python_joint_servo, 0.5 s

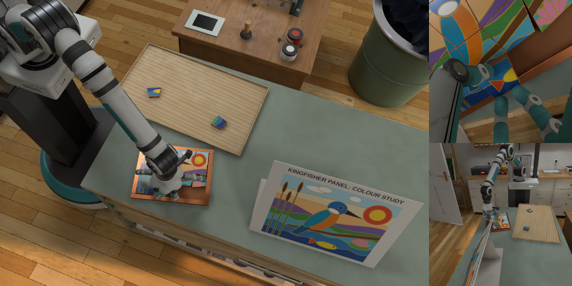R joints 22 46 85 0 48 53, 625 -230 51, -1 0 -100, 25 -97 0, 32, tips 0 -27 148, 112 -36 129, 14 19 149, -13 19 149, -112 -36 129. Torso joints 683. Base. Camera 842 -515 1113, -11 42 -90, 94 34 4
arm.servo_j([0.388, 0.809, 1.491, 0.001, 0.845, 0.932])
arm.gripper.move(0.032)
arm.move_thumb(0.000, -0.027, 0.148)
arm.move_index(0.112, -0.036, 0.129)
arm.move_middle(0.014, 0.019, 0.149)
arm.move_ring(-0.013, 0.019, 0.149)
arm.move_little(-0.112, -0.036, 0.129)
torso.move(0.683)
base.move(0.000, 0.000, 0.000)

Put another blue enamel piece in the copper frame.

arm.servo_j([0.396, 0.833, 1.455, -0.004, 0.851, 0.921])
arm.gripper.move(0.018)
arm.move_thumb(0.000, -0.011, 0.141)
arm.move_index(0.112, -0.036, 0.130)
arm.move_middle(0.010, 0.007, 0.144)
arm.move_ring(-0.010, 0.007, 0.144)
